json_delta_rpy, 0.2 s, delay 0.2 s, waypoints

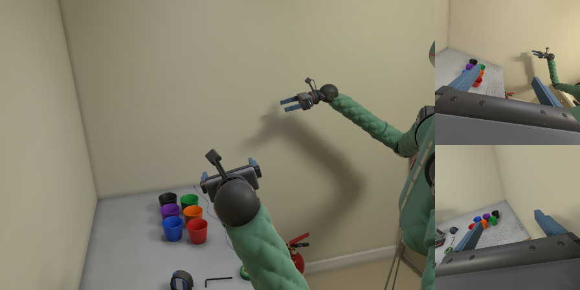R 665 -457 442, 89 39 -25, 41 -91 2, 110. L 607 369 487, 46 -88 -13, -84 -47 25, 110. Camera 308 1054 845, 40 -84 -36, -91 -42 -4

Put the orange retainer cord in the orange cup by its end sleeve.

{"right": {"position": {"x": 0.1, "y": 0.1, "z": 40.0}}, "left": {"position": {"x": -0.1, "y": 0.1, "z": 40.0}}}
